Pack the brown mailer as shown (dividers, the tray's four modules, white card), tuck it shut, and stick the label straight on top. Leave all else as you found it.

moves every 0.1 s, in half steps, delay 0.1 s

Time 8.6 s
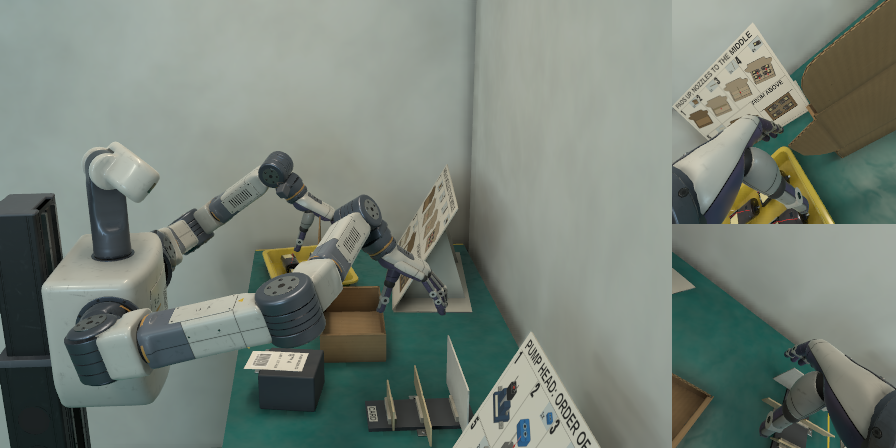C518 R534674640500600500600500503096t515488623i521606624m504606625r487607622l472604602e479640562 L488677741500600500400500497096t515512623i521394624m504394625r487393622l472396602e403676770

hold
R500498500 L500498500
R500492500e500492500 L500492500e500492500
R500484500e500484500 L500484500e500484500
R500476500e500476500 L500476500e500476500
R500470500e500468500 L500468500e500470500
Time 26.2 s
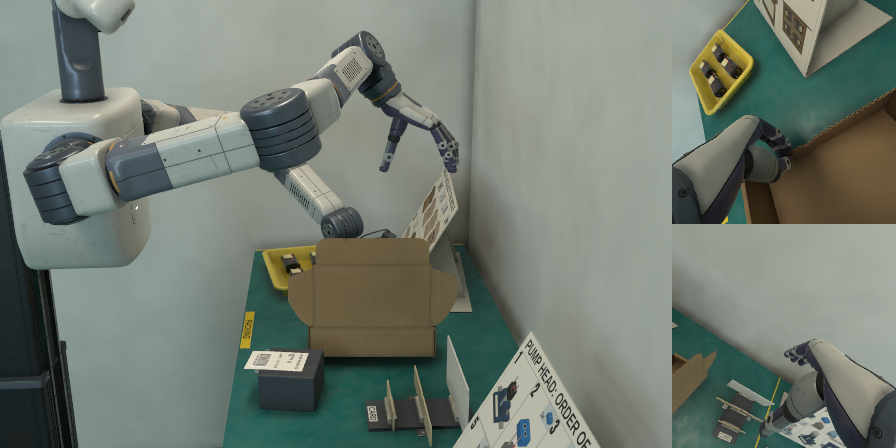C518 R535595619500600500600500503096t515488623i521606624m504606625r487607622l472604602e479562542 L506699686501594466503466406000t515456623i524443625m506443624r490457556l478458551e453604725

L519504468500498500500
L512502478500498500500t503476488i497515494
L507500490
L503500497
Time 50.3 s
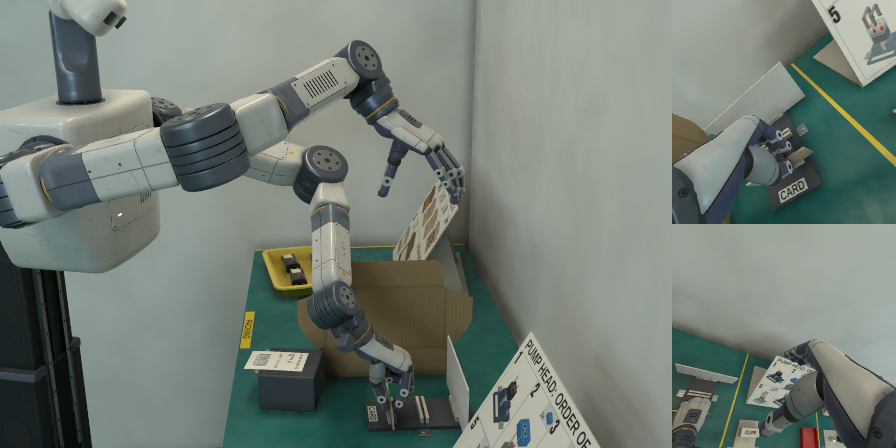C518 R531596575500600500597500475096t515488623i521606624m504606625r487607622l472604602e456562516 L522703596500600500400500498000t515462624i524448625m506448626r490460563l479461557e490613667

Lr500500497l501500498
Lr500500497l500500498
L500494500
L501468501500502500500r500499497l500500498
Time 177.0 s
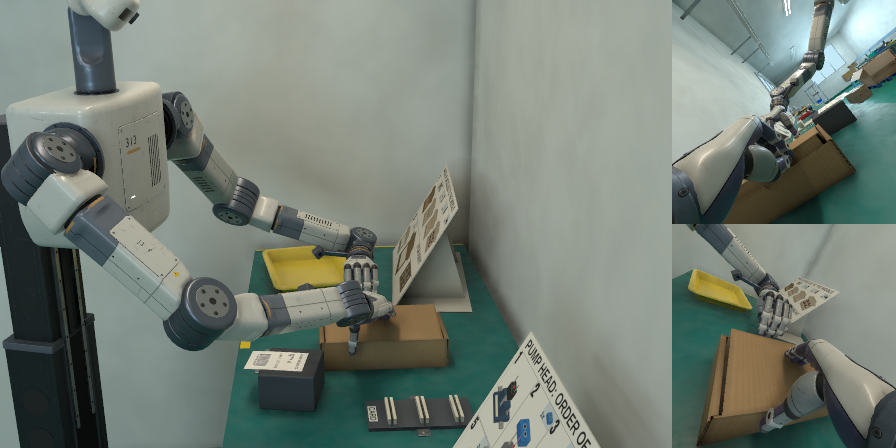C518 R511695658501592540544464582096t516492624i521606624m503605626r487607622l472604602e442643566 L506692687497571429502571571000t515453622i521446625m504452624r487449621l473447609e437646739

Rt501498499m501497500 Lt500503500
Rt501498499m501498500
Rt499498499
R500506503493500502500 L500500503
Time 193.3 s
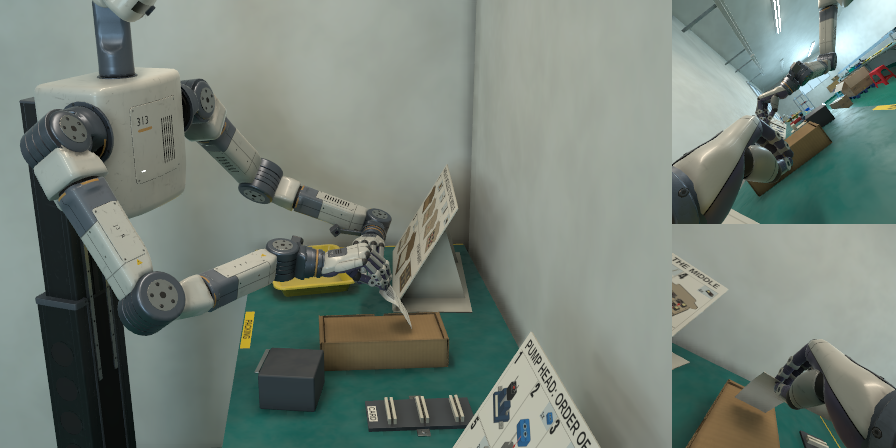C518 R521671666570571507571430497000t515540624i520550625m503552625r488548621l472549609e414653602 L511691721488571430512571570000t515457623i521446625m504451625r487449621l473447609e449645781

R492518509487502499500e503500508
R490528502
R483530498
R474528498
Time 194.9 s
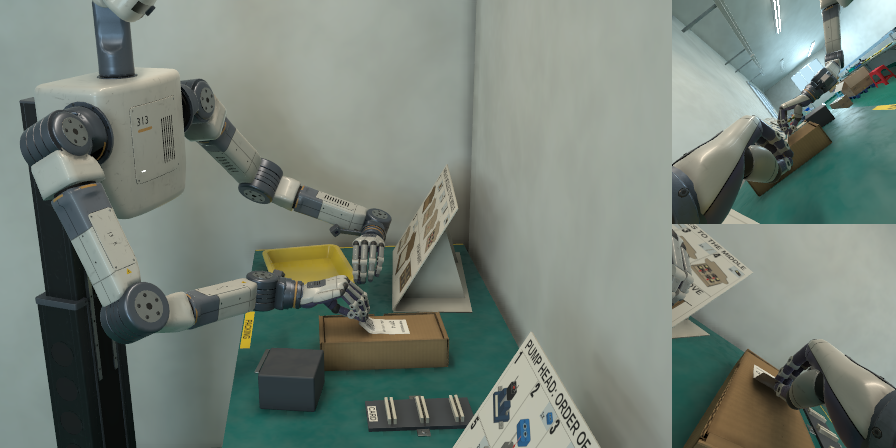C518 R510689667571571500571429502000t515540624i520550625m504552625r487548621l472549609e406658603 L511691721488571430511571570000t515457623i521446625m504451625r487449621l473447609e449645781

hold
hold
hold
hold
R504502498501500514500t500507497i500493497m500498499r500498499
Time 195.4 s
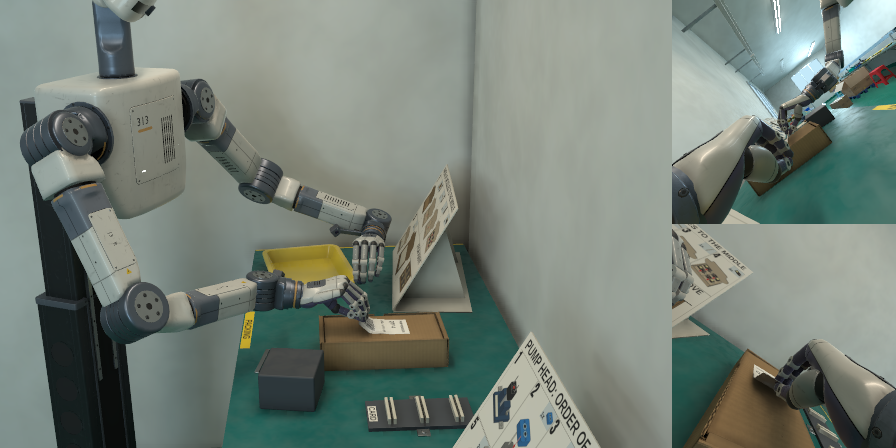C518 R510689667571571500571429502000t515540624i520550625m504552625r487548621l472549609e406658603 L511691721488571430511571570000t515457623i521446625m504451625r487449621l473447609e449645781

R510504498500500527500t500503499i500497499m500499500r500499500
R513504498500500533500t500499500i500501500m500501500r500501500l500501500
R511504497500498533500t500497500i500504500m500504500r500503500l500503500
R514506497498498534500t500496500i500506501m500506500r500505500l499505500e542472490
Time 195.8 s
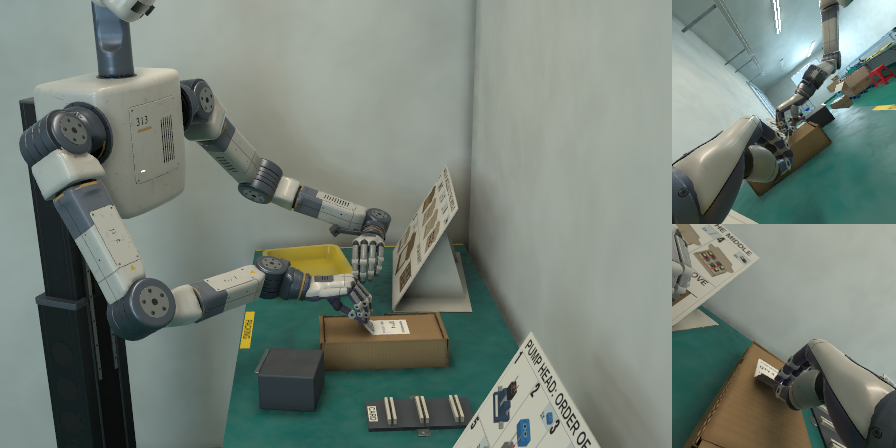C518 R511690667553585501584447503000t515538624i521551625m504552625r487550622l473550609e411655602 L510691721488571430512571570000t515457623i521446625m504451625r487449621l473447609e449645781

R514504497498500534500t500486500i500517501m500511499r499521501l499519500e546468494
R514506497498500534500t499483500i500514500m500512500r500518500l500517500
R514506499500500535500t499483500i500510500m500510500r501510499l501511500
R513502498498502534500t498489500m500506501r501503499l501506500
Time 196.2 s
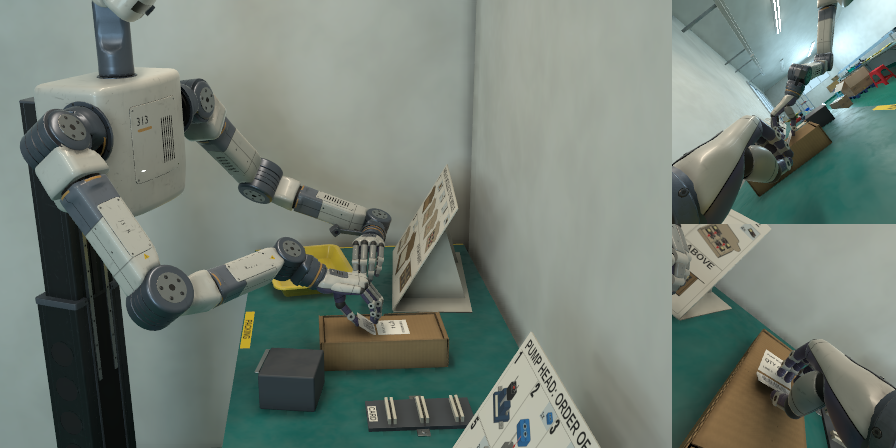C518 R513692666530595500595470503028t516523624i521566625m504565625r487568622l472567609e420649602 L511691721488571430511571570000t515457623i521446625m504451625r487449621l473447609e449645781

R510502501500500533500
R508502500500500533500
R508504500500500533500t499500500
R511506500500500533500t499502500
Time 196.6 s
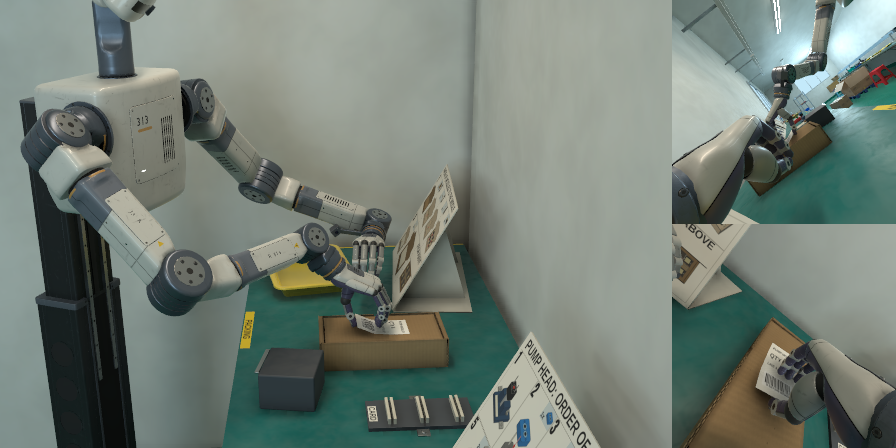C518 R514693666505600499600495503036t515517624i521567625m504568625r487569621l472570609e428643606 L511691721488571430512571570000t515457623i521446625m504451625r487449621l473447609e449645781

R511506500498500531500t499504500
R506502500499500518500t499505500
Rt499507500
Rt501504500i500498500m500499500r500493500l500494500
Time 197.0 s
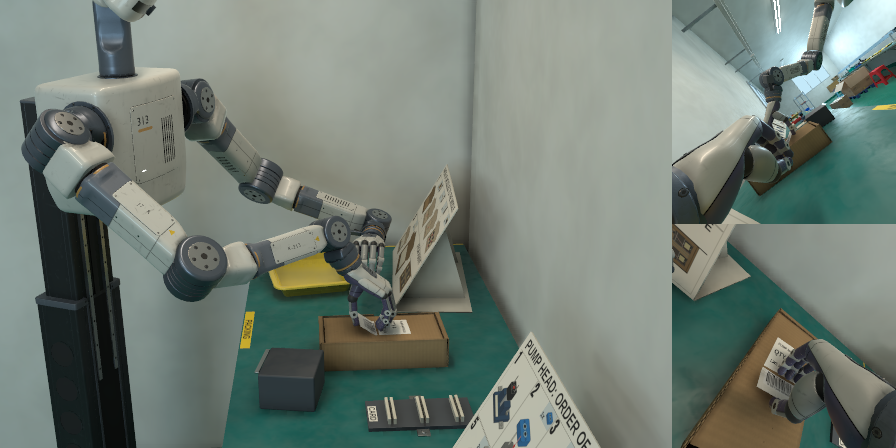C518 R515693666490600499599510503033t514519624i521567625m504568625r487569621l472570609e433640610 L511691721488571430512571570000t515457623i521446625m504451625r487449621l473447609e449645781

Rt501508499i500495499m500497499
Rt502508498i500494498r500495500
Rt501502500i500501500m500503500r500504501l500503501
Rt500490501i500514501m500512501r500511501l500514501
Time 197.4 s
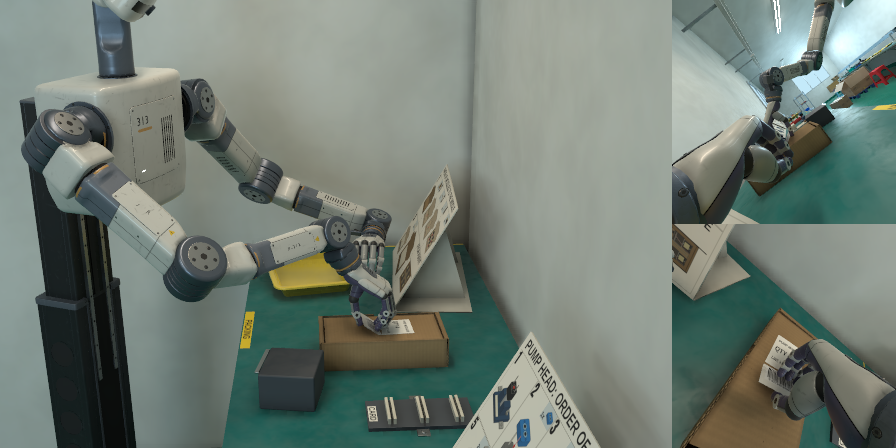C518 R515693666491600499599509503022t515527623i521562624m504566625r487563622l472565610e433640610 L511691721488571430512571570000t515457623i521446625m504451625r487449621l473447609e449645781

Rt500483502i500521502m500518501r500516500l499518500
Rt500482501m500511501r500518499l500514499
Rt500483500i500515500m500513500r500511499l501509499
Ri500511499m500509500r500507500l501505499
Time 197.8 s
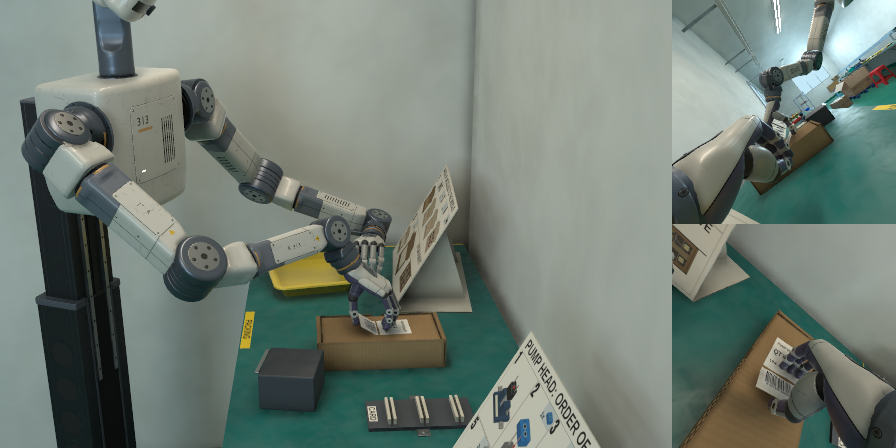C518 R515693666491600499600509503056t515510625i521582626m504581625r487583622l472584610e433640610 L511691721488571430512571570000t515457623i521446625m504451625r487449621l473447609e449645781

Rt500498500
R499504499t500502500i501503499m500505500
R487504499i500497500
R472504498i500496500
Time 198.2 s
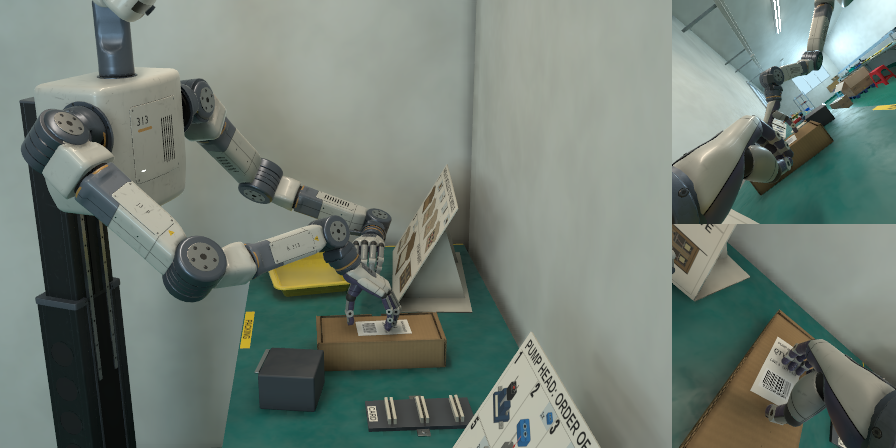C518 R514693666491600499600509503065t515508624i521588625m504589625r487585622l473587609e432640609 L511691721488571430511571570000t515457623i521446625m504451625r487449621l473447609e449645781

R465504497499500501500i500496500
R463504499i500498500m500498500
R463502499m500496500
R463502499m500495501
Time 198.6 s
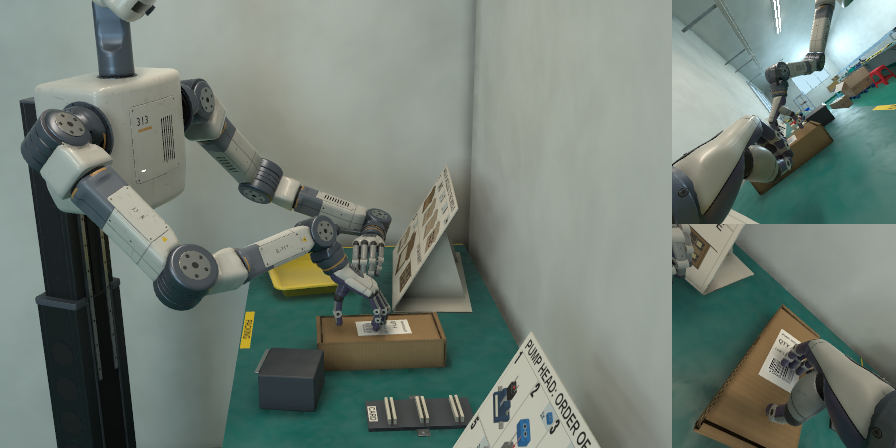C518 R506693666491600498600509503063t515509624i521585625m504589625r487585622l473587609e428643605 L511691721488571430512571570000t515457623i521446625m504451625r487449621l473447609e449645781

R466502498m500495501
R472502501
R497504500m500497500
R521504501m500498500
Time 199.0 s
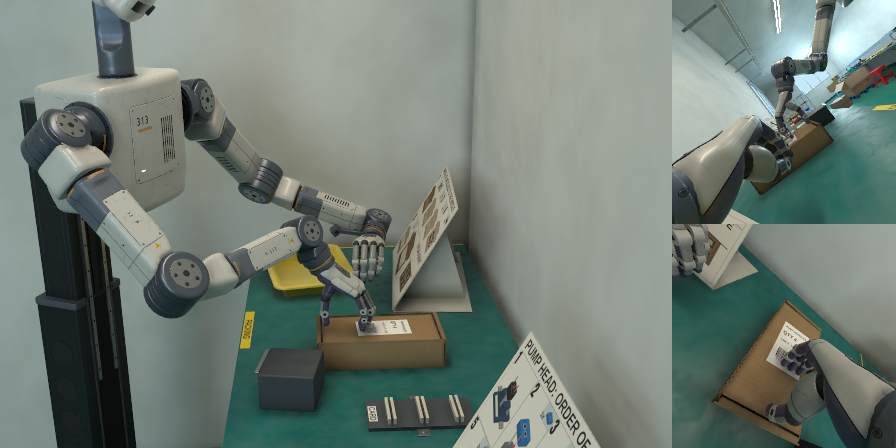C518 R501693666491600498600509503060t515509624i521585625m504583625r487585622l473587609e426645603 L510691721488571430512571570000t515457623i521446625m504451625r487449621l473447609e449645781

R535502500
R537502501
R537502501m500502501
R535502500m500503501
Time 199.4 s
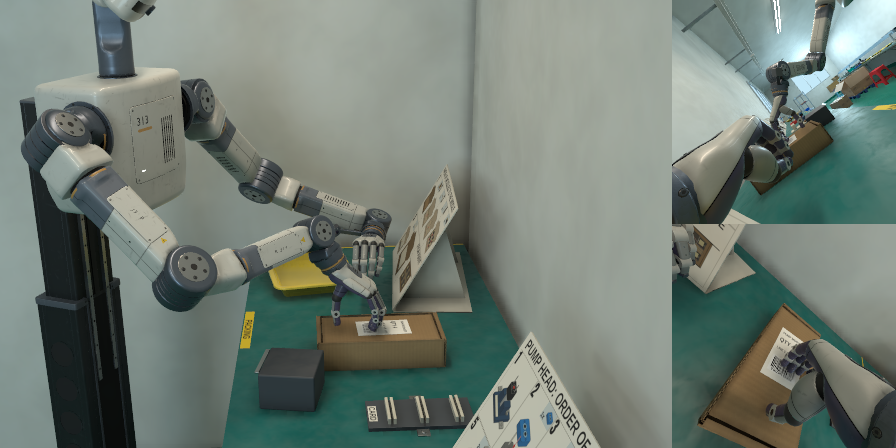C518 R509693666491600498599509503058t515509624i521584625m504581625r487585622l473587609e430643607 L511691721488571430512571570000t515457623i521446625m504451625r487449621l473447609e449645781

R535502500i500501501m500504501
R537502501m500505501
R537502501
R535502500i500499500m500506501
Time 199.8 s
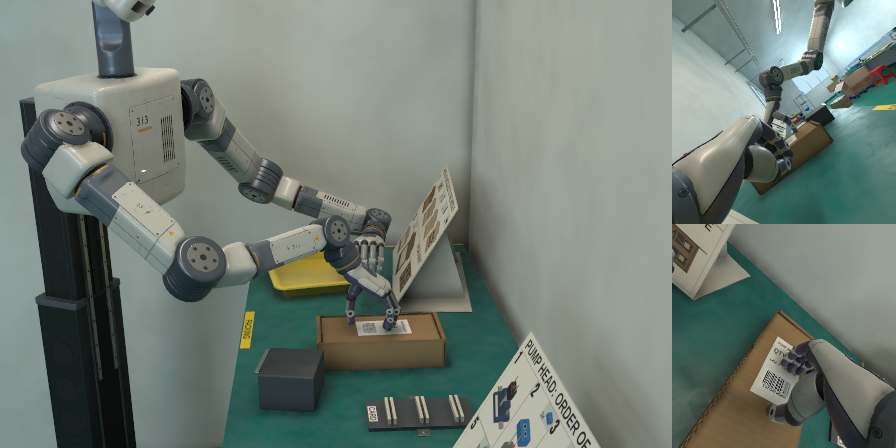C518 R517693667491600498599509503059t515509624i521584626m504583625r487585622l473587609e434640611 L511691721488571430512571570000t515457623i521446625m504451625r487449621l473447609e449645781

R535502500
R535502500i500501499
R523504499
Rm499504500
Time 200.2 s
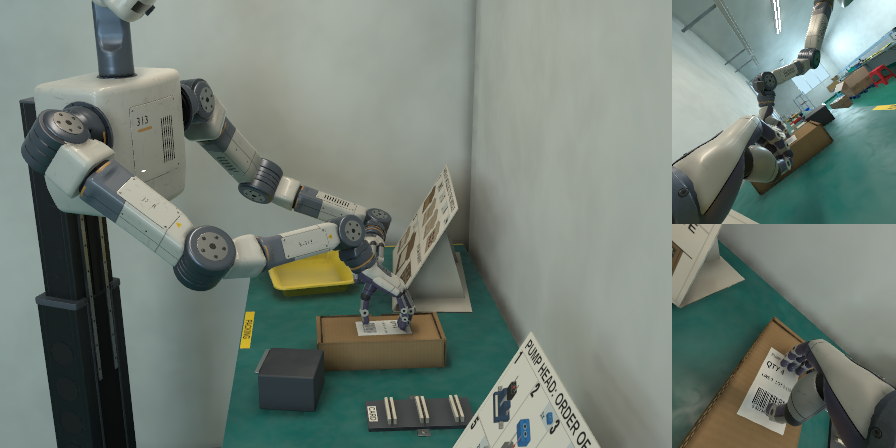C518 R523693667491600498599509503060t515509624i521584625m504584625r487585622l473587609e437637616 L511691721488571430512571570000t515457623i521446625m504451625r487449621l473447609e449645781

hold
hold
R499476499e511482483 Lt500502500i501500500m500497500r500497501l499498501
R497450494m500503501e521460462 Lt499514502i501488502m499483503r500490502l498487502
R491440483m501499500e517458450 Lt499527502i501475501m499472502r500472501l498476501
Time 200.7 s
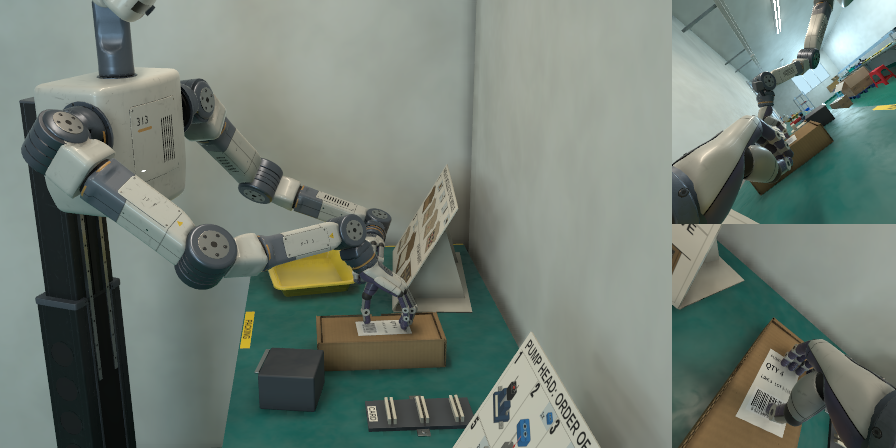C518 R523689666491600498600509503062t515509624i521585625m503587625r487585622l473587609e439633612 L511691721488571430511571570000t515457623i521446625m504449625r487447622l472445610e449645781

R479444470m501497500e502474445 Lt500530501i500472500m500472501r500470500l500476500
R467446456e488486437 Lt500522499m501483498l501483499
R461448445 Lt501512499i499490499m501490498r500490499l501488498
R458450439 Ll501493498
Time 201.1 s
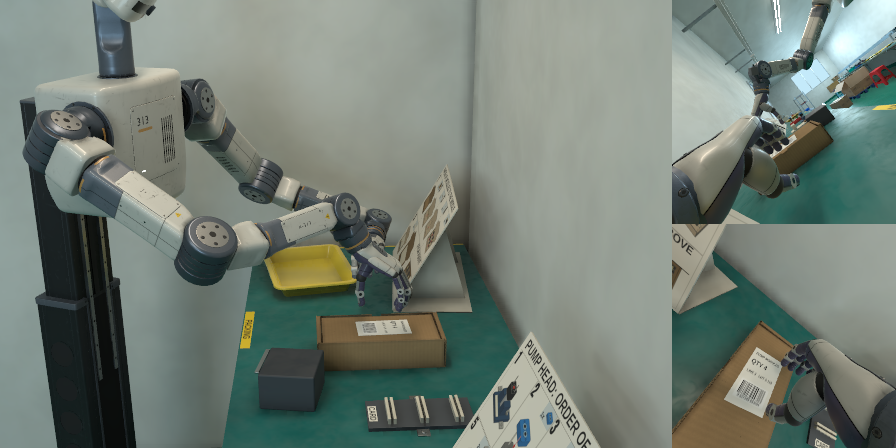C518 R518677659491600498600509503061t515509624i521585625m504585626r487585622l473587609e437629598 L511691721488571430511571570054t514488625i522418626m504420626r487417622l471419611e449645781

R458450436 Ll501495499
R458450436
R457450438e464494442 Lm500499500
R460452441
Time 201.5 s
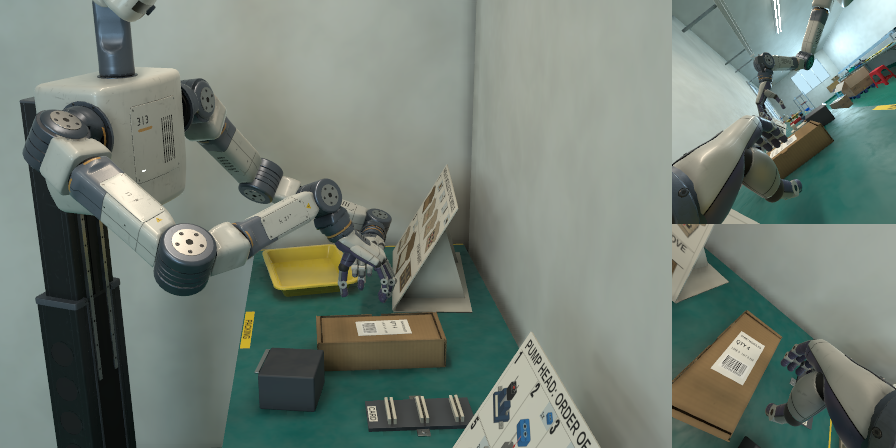C518 R509666645491600498600509503061t515509624i521585625m504585626r487585622l473587609e430627584 L511691721488571430511571570060t515491624i521415626m504416625r487415622l472413609e449645781

R464458448
R476472464
R489488482
R497496494
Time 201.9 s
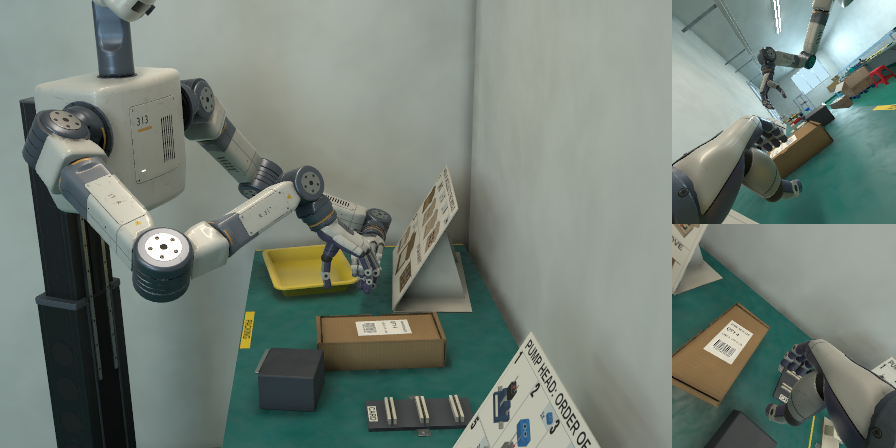C518 R502659635491600498600509503061t515509624i521585625m504585626r487585622l473587609e425625576 L511691721488571430512571570061t515491624i521415626m504416625r487415622l472413609e449645780

hold
R500500500
hold
hold
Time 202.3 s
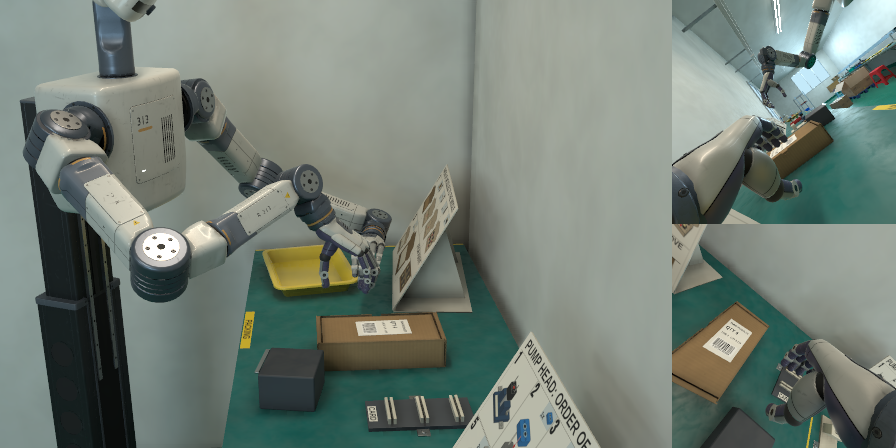C518 R502658635491600498600509503061t515509624i521585625m504585626r487585622l473587609e425625576 L511691721488571430511571570061t515491624i521415626m504416625r487415622l472413609e449645781

hold
hold
hold
hold
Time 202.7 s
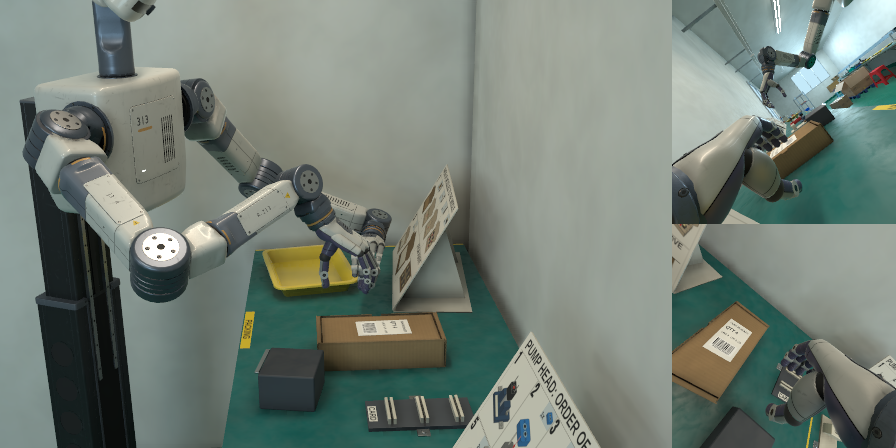C518 R502658635491600498599509503061t515509624i521585625m504585626r487585622l473587609e425625576 L511691721488571430511571570061t515491624i521415626m504416625r487415622l472413609e449645781

hold
hold
hold
hold
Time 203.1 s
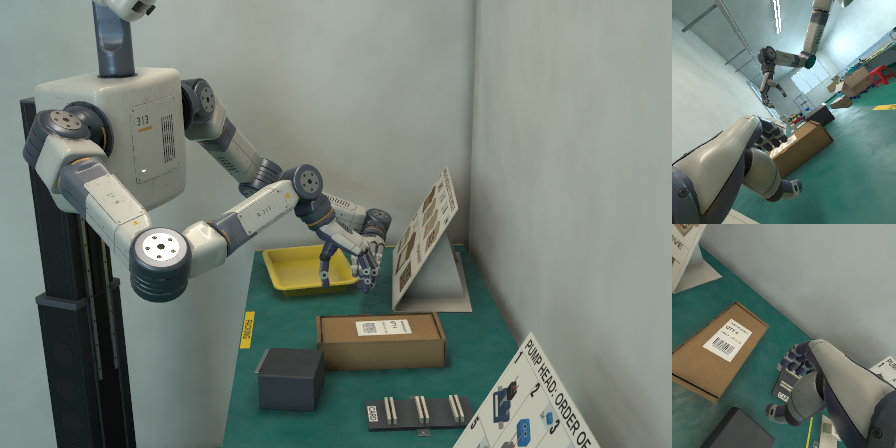C518 R502658635491600498599509503061t515509624i521585625m504585626r487585622l473587609e425625576 L511691721488571430511571570061t515491624i521415626m504416625r487415622l472413609e449645781

done
